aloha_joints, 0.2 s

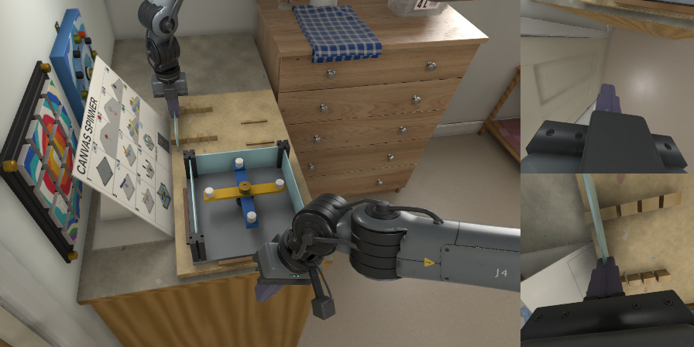R joints 60 39 -121 62 -36 0 30, 433 -382 879, 0 0 -100, -100 1 0, 3. L joints -26 40 -26 115 -7 -56 -38, 294 250 965, 37 0 -93, -93 0 -37, 0. Torso joints 787. Base. Camera 373 506 1572, -16 -65 -74, -98 19 4
[-0.449, 0.701, -0.462, 2.011, -0.115, -0.976, -0.656, 0.00, 1.048, 0.680, -2.108, 1.076, -0.624, 0.000, 0.524, 0.03, 0.787, 0.000, 0.000, 0.000]

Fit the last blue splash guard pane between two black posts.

[-0.448, 0.701, -0.463, 2.010, -0.114, -0.976, -0.656, 0.00, 1.055, 0.688, -2.106, 1.092, -0.630, -0.005, 0.525, 0.00, 0.787, 0.000, 0.000, 0.000]
